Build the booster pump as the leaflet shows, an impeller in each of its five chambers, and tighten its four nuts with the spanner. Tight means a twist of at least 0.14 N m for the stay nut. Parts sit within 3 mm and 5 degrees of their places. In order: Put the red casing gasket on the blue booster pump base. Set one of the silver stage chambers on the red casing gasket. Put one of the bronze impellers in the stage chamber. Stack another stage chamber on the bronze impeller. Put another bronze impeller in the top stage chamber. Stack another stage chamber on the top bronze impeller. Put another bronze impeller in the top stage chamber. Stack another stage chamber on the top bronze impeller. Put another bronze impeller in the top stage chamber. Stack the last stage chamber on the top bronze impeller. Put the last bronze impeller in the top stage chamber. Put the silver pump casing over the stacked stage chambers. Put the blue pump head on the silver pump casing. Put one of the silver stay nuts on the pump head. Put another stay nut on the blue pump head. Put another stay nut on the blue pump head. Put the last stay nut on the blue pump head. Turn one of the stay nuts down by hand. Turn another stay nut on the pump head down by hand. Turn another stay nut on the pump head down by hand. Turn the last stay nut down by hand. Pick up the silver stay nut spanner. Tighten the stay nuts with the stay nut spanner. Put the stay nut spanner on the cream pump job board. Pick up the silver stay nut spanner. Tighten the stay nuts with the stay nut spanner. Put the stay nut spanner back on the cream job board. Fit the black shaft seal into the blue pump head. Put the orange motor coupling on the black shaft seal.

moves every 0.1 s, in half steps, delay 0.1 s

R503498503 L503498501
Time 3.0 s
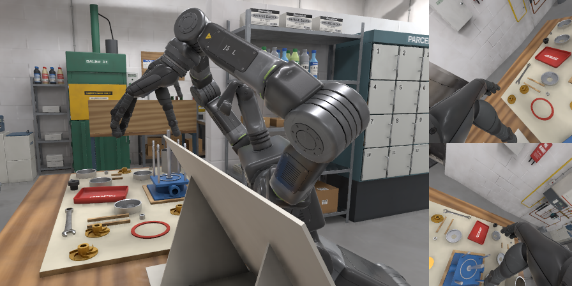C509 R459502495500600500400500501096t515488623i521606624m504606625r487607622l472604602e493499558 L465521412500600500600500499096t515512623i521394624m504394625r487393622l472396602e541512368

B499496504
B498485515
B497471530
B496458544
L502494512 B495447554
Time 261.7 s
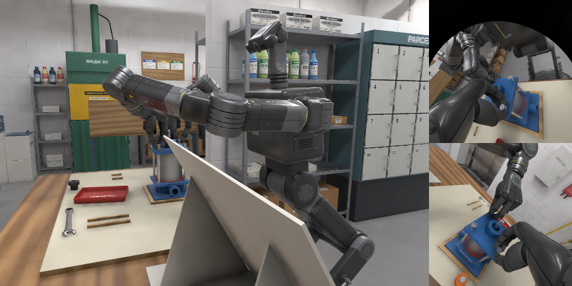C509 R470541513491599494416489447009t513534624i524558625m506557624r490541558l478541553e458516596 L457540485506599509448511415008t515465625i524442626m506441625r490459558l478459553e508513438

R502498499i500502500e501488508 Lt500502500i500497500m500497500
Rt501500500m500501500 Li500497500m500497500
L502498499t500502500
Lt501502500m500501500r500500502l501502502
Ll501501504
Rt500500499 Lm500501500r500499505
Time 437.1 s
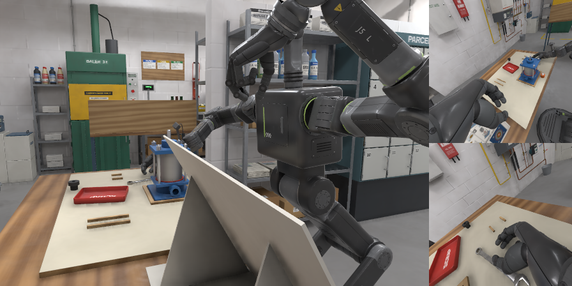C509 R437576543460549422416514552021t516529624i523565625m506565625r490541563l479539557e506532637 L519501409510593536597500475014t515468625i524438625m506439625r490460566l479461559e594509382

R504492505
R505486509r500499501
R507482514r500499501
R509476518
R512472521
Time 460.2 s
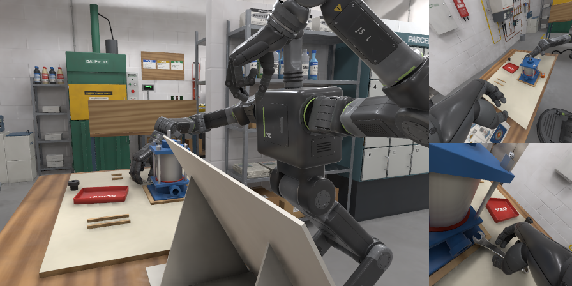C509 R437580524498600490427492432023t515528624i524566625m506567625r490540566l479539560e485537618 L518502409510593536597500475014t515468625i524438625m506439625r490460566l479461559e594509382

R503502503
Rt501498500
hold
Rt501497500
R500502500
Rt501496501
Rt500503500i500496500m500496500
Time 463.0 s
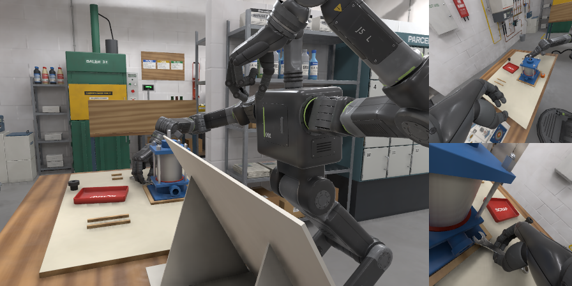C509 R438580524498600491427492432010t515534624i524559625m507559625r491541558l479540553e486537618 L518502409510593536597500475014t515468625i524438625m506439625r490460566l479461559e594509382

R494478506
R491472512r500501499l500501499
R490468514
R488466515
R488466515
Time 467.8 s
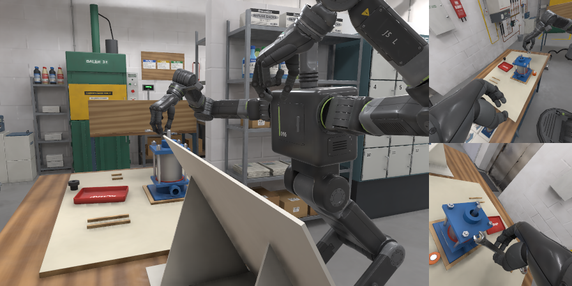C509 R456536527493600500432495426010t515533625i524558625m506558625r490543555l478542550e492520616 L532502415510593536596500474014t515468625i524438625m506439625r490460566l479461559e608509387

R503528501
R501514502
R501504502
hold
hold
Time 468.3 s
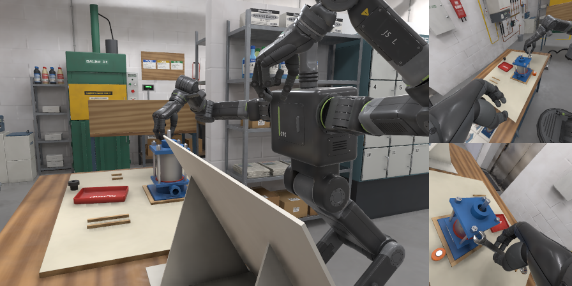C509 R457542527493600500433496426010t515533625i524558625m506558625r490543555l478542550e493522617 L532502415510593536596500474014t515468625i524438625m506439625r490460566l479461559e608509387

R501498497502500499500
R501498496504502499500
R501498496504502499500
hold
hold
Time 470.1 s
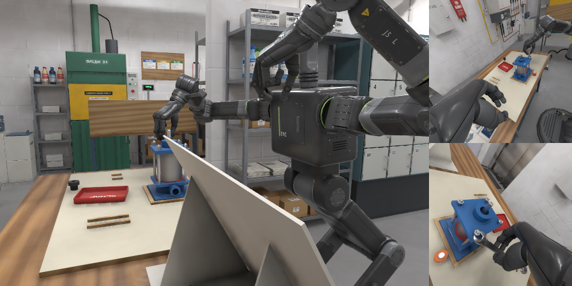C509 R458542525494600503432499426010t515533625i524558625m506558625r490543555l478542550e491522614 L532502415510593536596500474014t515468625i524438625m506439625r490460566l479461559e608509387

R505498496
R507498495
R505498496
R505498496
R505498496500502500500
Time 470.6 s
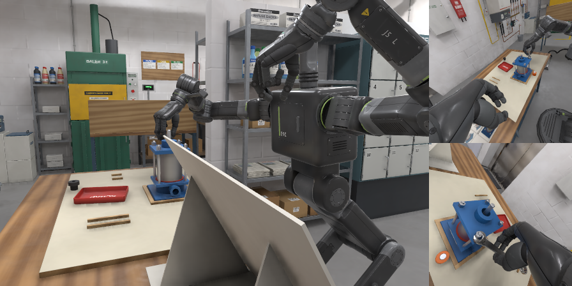C509 R459542524494600503432499426010t515533625i524558625m506558625r490543555l478542550e490522613 L532502415510593536596500474014t515468625i524438625m506439625r490460566l479461559e608509387

R507496502498512501500
R510496509498524501500
R513498512500530500500
R513498512500530500500
R510498509500520500500
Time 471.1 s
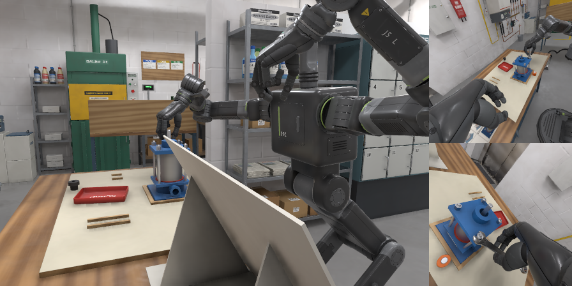C509 R461542524495600504422498437010t515534625i524558625m506559625r490543555l478542550e490521612 L532502415510593536596500474014t515468625i524438625m506439625r490460566l479461559e608509387

hold
hold
hold
R506498506500512500500
R512498511500526500500
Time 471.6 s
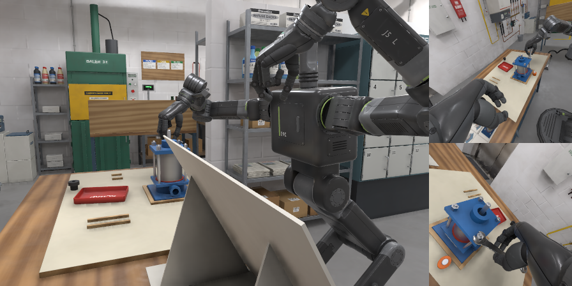C509 R462542525495600504418498443010t515534625i524559625m506559625r490543555l478542550e490521612 L532502415510593536596500474014t515468625i524438625m506439625r490460566l479461559e608509387

R519498510500536500500
R519498510500534500500e492488484
R513498508500522500500
hold
R503498503
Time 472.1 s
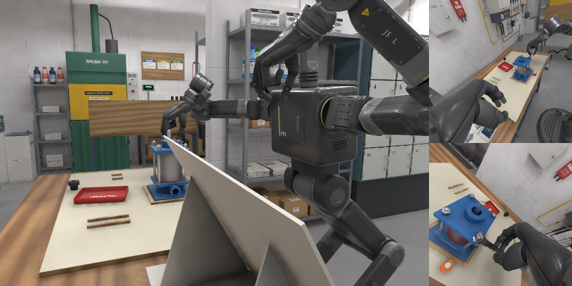C509 R465542527496600505407498463010t515534625i524559625m506559626r490543555l478542550e488519609 L532502415510593536596500474014t515468625i524438625m506439625r490460566l479461559e608508387

hold
hold
R508498506502512499500
R513498506502522499500
R517498507500528500500e491482482
R517498507500528500500t500508497m500493497e493470486
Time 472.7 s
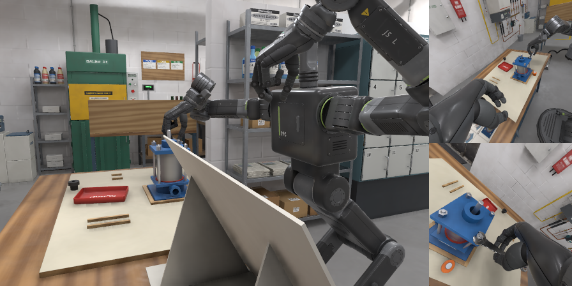C509 R466542527497600506404498472010t515534624i524559625m506560626r490543555l478542550e487519607 L532502415510593536596500474014t515468625i524438625m506439625r490460566l479461559e608509387

R513498506500518500500
hold
hold
R512498504500512500500e497484491
R517498505500524500500e494472483
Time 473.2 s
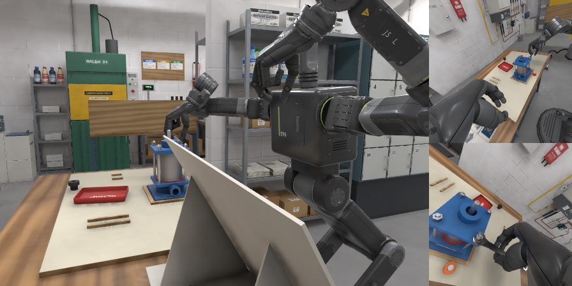C509 R468542527497600506401498483010t514535624i524559625m506560626r490543555l478542550e486515605 L532502415510593536596500474014t515468625i524438625m506439625r490460566l479461559e608509387

R514498504500520500500e495476487
hold
hold
R505498502
Rt502507498m499492496
R507498502501504497500
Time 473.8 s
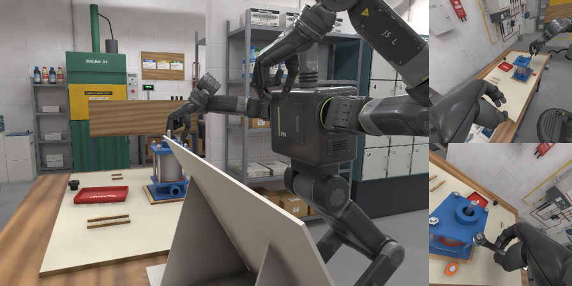C509 R469542528497600506400498494010t514535624i524559625m506560626r490543555l478542550e486511603 L532502415510593536596500474014t515468625i524438625m506439625r490460566l479461559e608509387

R511498502499512498500e499480490
R511498502499514498500e499474492
R510496503500508500500
hold
hold
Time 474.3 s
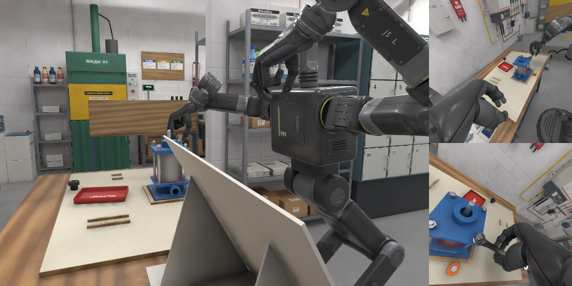C509 R470542528498600506400498502010t515535624i524559625m506560625r490543555l478542550e486508602 L532502415510593536596500474014t515468625i524438625m506439625r490460566l479461559e608509387

hold
R510498503499508498500e500484494
R513498502499514498500e500472487
R511498502500512500500
R509498501
hold
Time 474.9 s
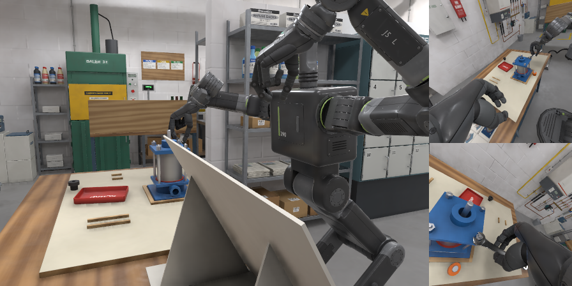C509 R471542528499600506400498508010t515535624i524559625m506560625r490543555l478542550e485505601 L532502415510593536596500474014t515468625i524438625m506439625r490460566l479461559e608509387

hold
R509498501499508498500e499488492
R513498502499514498500e501474485
R513498500502512499500e499476490
Re498490494
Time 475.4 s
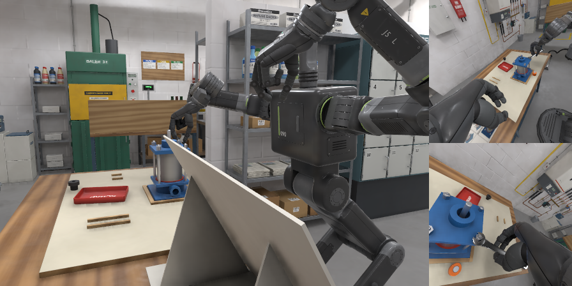C509 R472542528499600506401498514010t515535624i524559625m506561625r490543555l478542550e485502599 L532501415510593536596500474014t515468625i524438625m506439625r490460566l479461559e608508387

hold
R505496502499500498500
hold
hold
R501500502500490500500e506488511
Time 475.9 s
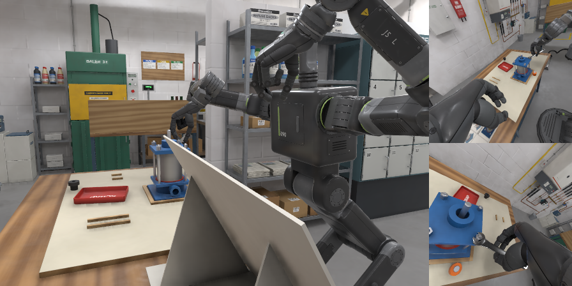C509 R472542527499600506401498516010t515535624i524560625m506561626r490543555l478542550e485501598 L532502415510593536596500474014t515468625i524438625m506439625r490460566l479461559e608509387

R497500503500482500500e513478525
R493498505499476498500
R492496503499476498500
R492498503500484500500
hold
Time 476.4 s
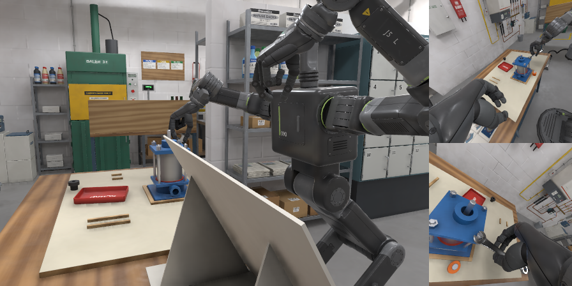C509 R471542528499600507400499501010t516534624i524559625m506558625r490543555l478542550e487499603 L533502415510593536596500474014t515468625i524438625m506439625r490460566l479461559e608509387

R499498503498498501500
hold
hold
hold
R499498504500498500500
R502498506500500500500
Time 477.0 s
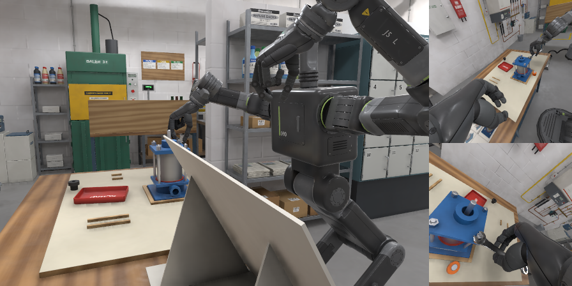C509 R470542528498600506400498499010t515533624i524558625m506558624r490543555l478542550e488499604 L532502415510593536596500474014t515468625i524438625m506439625r490460566l479461559e608509387

R503498508500504500500
R505498507
R503498508500500500500
hold
hold
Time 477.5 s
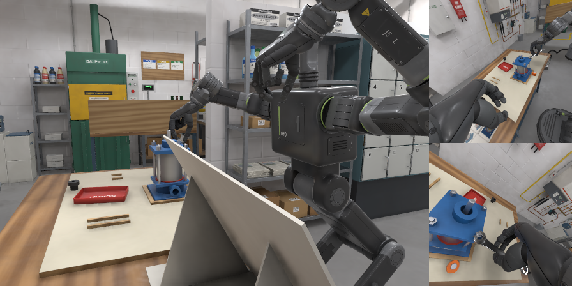C509 R471542529498600506400498500010t515533624i524558625m506558624r490543555l478542550e488499605 L532502415510593536596500474014t515468625i524438625m506439625r490460566l479461559e608509387

hold
R501498508
R503498514
R504498518
R507498519
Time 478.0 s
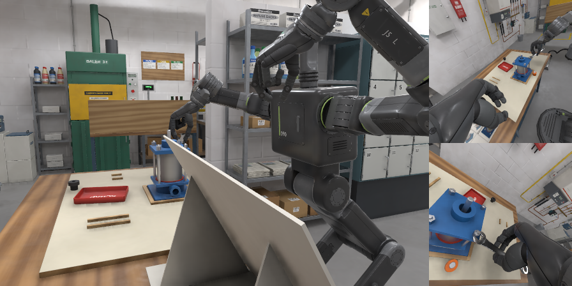C509 R471542530498600506400498500010t515533624i524558625m506558624r490543555l478542550e489499606 L532502415510593536596500474014t515468625i524438625m506439625r490460566l479461559e608509387

R506498517t500509497i499496499m500495498
R503498516
hold
hold
hold
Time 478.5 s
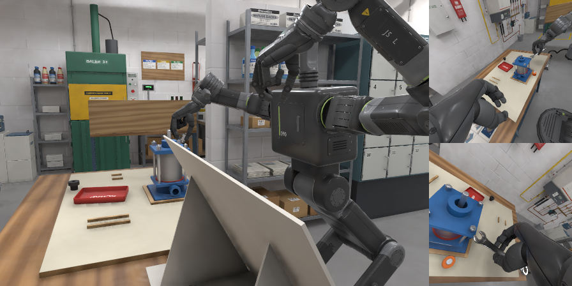C509 R472542533498600506400498500010t515533624i524558625m506558625r490543555l478542550e490500609 L532502415510593536596500474014t515468625i524438625m506439625r490460566l479461559e608509387

R501494502
R501486502
R501476502
R501470502500498500500
R501466502500490500500
R499464503500482500500
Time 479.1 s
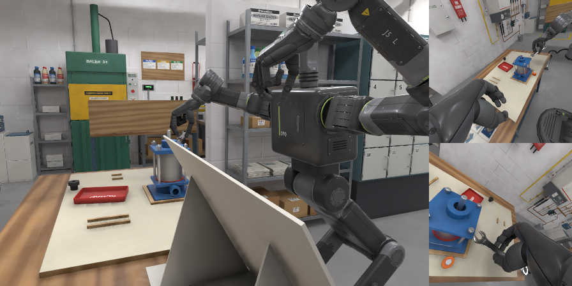C509 R472538533498600506400498499010t515533624i524558625m506558625r490543555l478542550e490499609 L532502415510593536596500474014t515468625i524438625m506439625r490460566l479461559e608509387

R494460500500472500500
R487458498500466500500
R478466497498460501500e518496527
R473476495497458499500e515504524
R469484496500458500500t499509498
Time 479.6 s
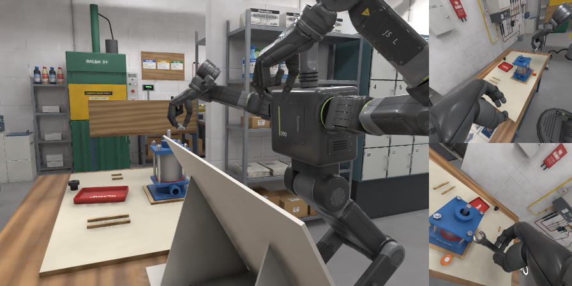C509 R469530532497600506403499476010t515533624i524558625m506558625r490543555l478542550e493497614 L532502415510593536596500474014t515468625i524438625m506439625r490460566l479461559e608509387

R468490494500460500500
R468496494498460501500
R468500492498458501500
R468500494498458501500
R470502494500458500500
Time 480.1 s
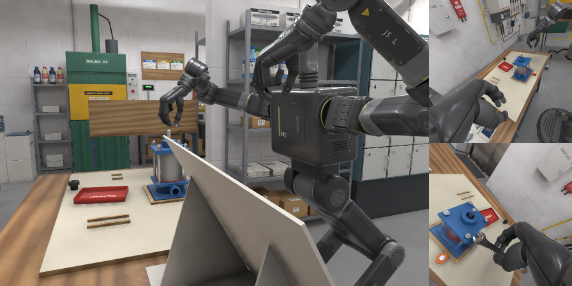C509 R462528530496600504417499444010t514533624i524558625m506558625r490543555l478542550e495501618 L532501415510593536596500474014t515468625i524438625m506439625r490460566l479461559e608509387

R470504494500460500500
R470506494500460500500
R470506494498458501500
R468506494498458501500e492510490
R468504492498458501500e492506488
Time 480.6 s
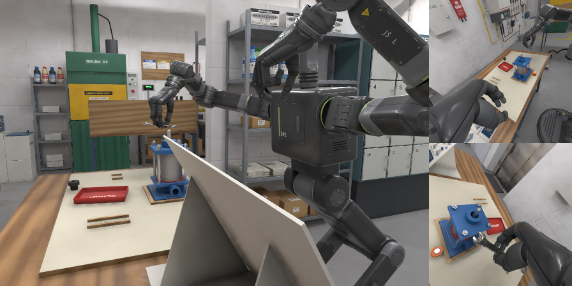C509 R454529528495600503441499419010t514533624i524558625m506558625r490543555l478542550e494505618 L532502415510593536596500474014t515468625i524438625m506439625r490460566l479461559e608509387

R468504492501458502500
R466506493501458502500
R465506491500460500500
R463506492498464501500
R465504491498468501500
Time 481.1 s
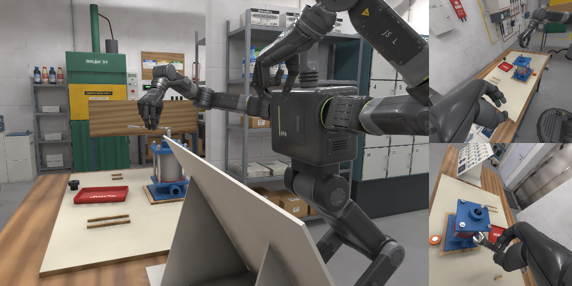C509 R445531526494600501473499404010t514533624i524558625m506558625r490543555l478542550e490507612 L532502415510593536596500474014t515468625i524438625m506439625r490460566l479461559e608509387

R473500495499476503500
R480500497501482502500
hold
hold
hold
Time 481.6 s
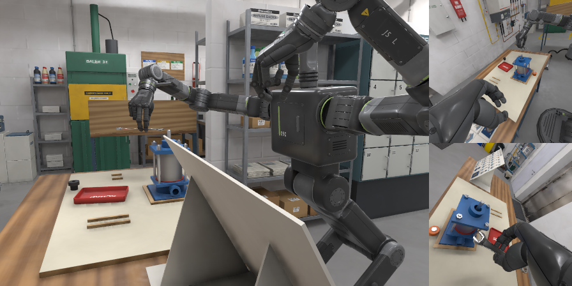C509 R439532524494600499492499400010t514533624i524558625m506558625r490543555l478542550e487509605 L532502415510593536596500474014t515468625i524438625m506439625r490460566l479461559e608509387

R501496504500500500500
Rt501510497m500496498
B503503500
B512512500
B523523501
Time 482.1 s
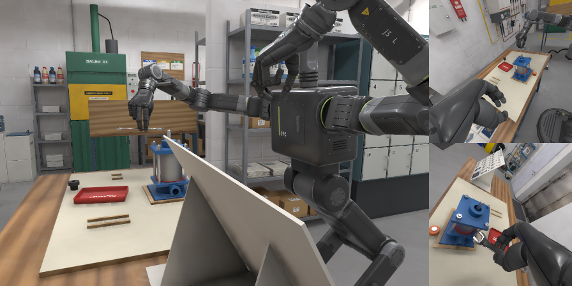C509 R439532524494600499492499400010t515533624i524558625m506558625r490543555l478542550e487509605 L532501415510593536596500474014t515468625i524438625m506439625r490460566l479461559e608509387

B531531501
B533534501
B529529501
B518519501
hold
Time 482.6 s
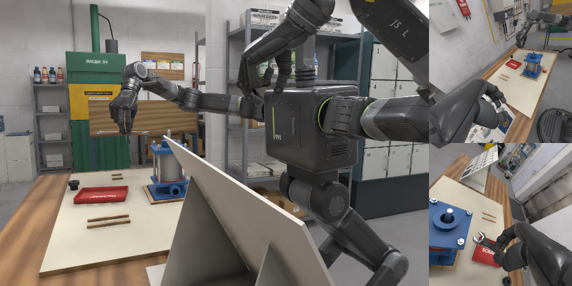C509 R428532501494600500492500400010t515534624i524558625m506559625r490543555l478542550e478509586 L522503392510592537597500474014t515468625i524438625m506439625r490460566l479461559e599509368

hold
hold
hold
hold
hold
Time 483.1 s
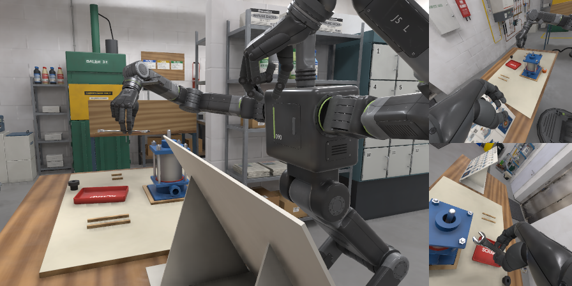C509 R430532503494600499492499400010t515534624i524558625m506559625r490543555l478542550e477509584 L524501395510593536597500474014t515468625i524438625m506439625r490460566l479461559e599508366

hold
hold
hold
hold
hold
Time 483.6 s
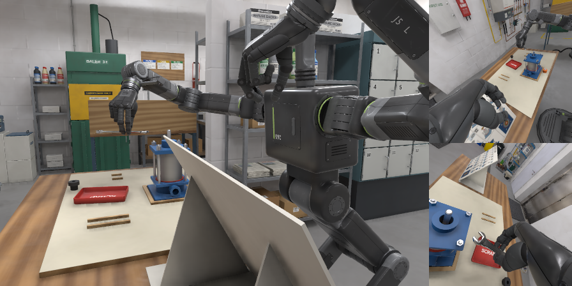C509 R429532502494600499492499400010t515534624i524558625m506559625r490543555l478542550e477509584 L523501394510593536597500474014t515468625i524438625m506439625r490460566l479461559e599509366

R502498495500498500500
R507498491500494500500
R511496483500490500500
R513494478500486500500
R516494469500480500500
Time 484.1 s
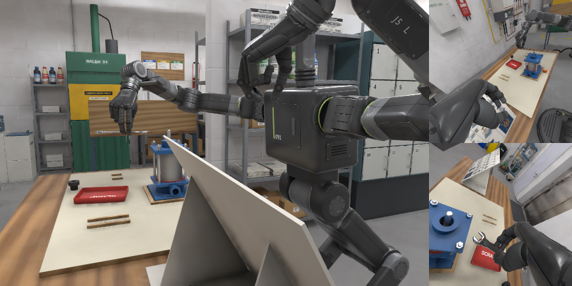C509 R430532500494600499497499400010t515534624i524558625m506559625r490543555l478542550e476509582 L523502394510593536597500474014t515468625i524438625m506439625r490460566l479461559e599509366

R520494461500472500500
R522494454500466500500
R523494451500462500500
R522496454500460500500
R524498453498460501500
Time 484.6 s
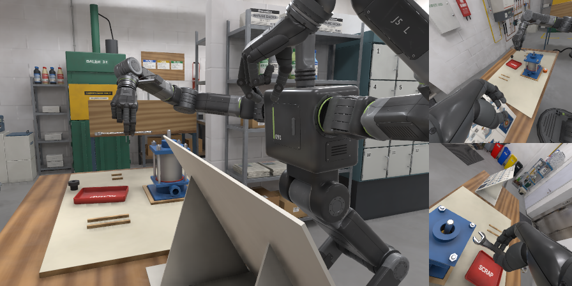C509 R435531489494600498523499403010t515534624i524558625m506559625r490543555l478542550e473509572 L523502394510593536597500474014t515468625i524438625m506439625r490460566l479461559e599509366

R522500454498460501500e492496441
R524506453500460500500e492494437
R523514456500460500500
R521526458500462500500t502509497
R515534469500466500500
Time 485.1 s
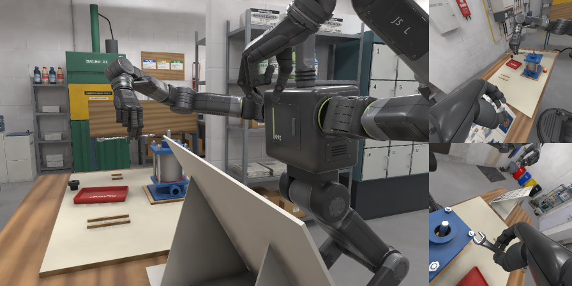C509 R441534476496600496557499418010t515534624i524558625m506559625r490543555l478542550e470509554 L523502394510593536597500474014t515468625i524438625m506439625r490460566l479461559e599509366

R509540484500474500500
R505536496500486500500
R503528501
R501514502
hold
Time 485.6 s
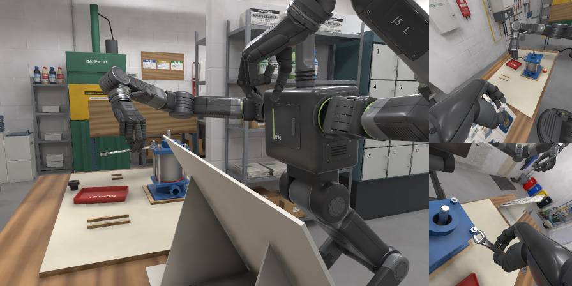C509 R442542474497600495566499425010t515534624i524558625m506558625r490543555l478542550e470513550 L523502394510593536597500474014t515468625i524438625m506439625r490460566l479461559e599509366

hold
hold
R506498504501500504500
R511498507
R511498507
R509498507
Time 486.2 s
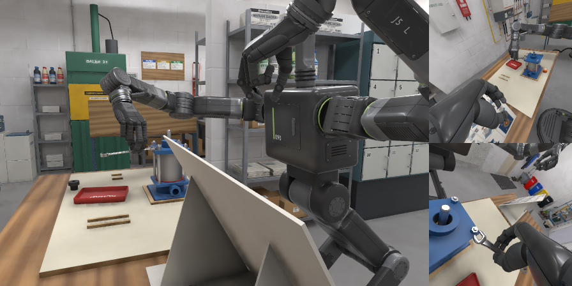C509 R442542474495600496566500425010t515534624i524558625m506558625r490543555l478542550e470513551 L523502394510593536597500474014t515468625i524438625m506439625r490460566l479461559e599509366

hold
R506498504
R505498502
R506498504
hold
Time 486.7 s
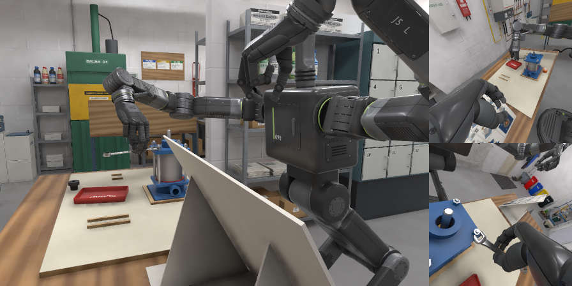C509 R444542474495600496566500425010t516534624i524558625m506558625r490543555l478542550e470514552 L523502394510593536597500474014t515468625i524438625m506439625r490460566l479461559e599509366

hold
hold
R504496505t500509498m500496499
R508496506
R509496507
R509498507
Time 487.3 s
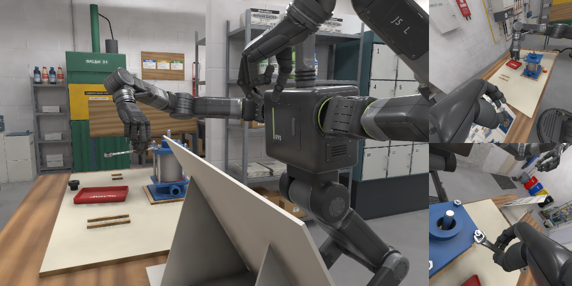C509 R445542475495600496566500425010t515533624i524558625m506558625r490543555l478542550e470514553 L523502394510593536597500474014t515468625i524438625m506439625r490460566l479461559e599509366

R508498506
R506498504501502502500
R501496508501512502500
R496496512498524501500e503496533
R493498517497530499500
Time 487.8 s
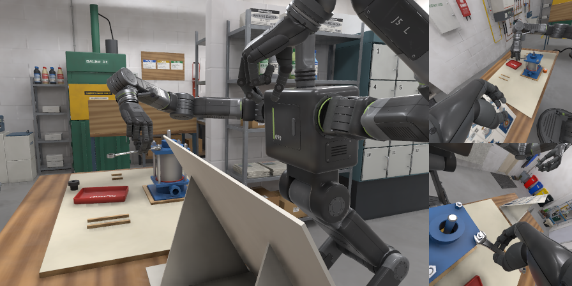C509 R446542476494600497564501423010t515534624i524558625m507559625r490543555l478542550e470514556 L523502394510593536597500474014t515468625i524438625m506439625r490460566l479461559e599509366

R493498517498528501500
R496498512500518500500
hold
R501496504500502500500
hold
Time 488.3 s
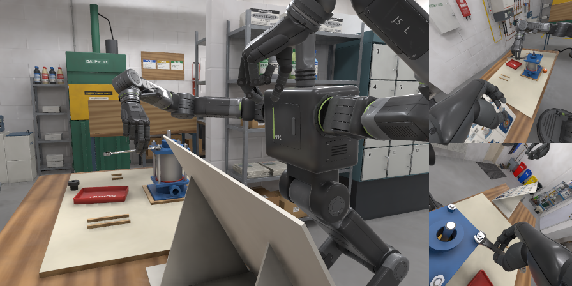C509 R444542478494600497549501413010t515534624i524559625m507559625r490543555l478542550e471514562 L523502394510593536597500474014t515468625i524438625m506439625r490460566l479461559e599508366

R501498504
R500498506500506500500
R498498511500518500500
R495498517500528500500
R495498521500534500500
